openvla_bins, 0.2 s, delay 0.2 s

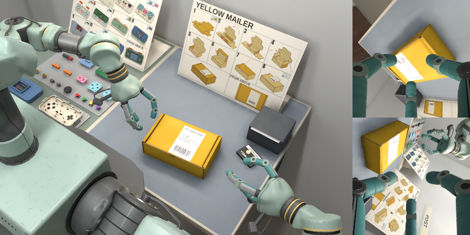R 163 143 931, -61 -40 68, -8 -82 -56, 51, tips 0 -33 147, 29 17 147, -29 17 147. L -103 5 1102, 38 79 48, -66 -13 74, 50, tips 0 33 147, 29 -17 147, -29 -17 147. Base. Camera 1015, 0 -63 -78

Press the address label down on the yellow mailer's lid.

128 128 128 128 128 128 91 128 128 128 128 128 128 128 128 128 101 112 133 127 118 115 91 128 128 128 128 128 128 128 128 128 128 128 128
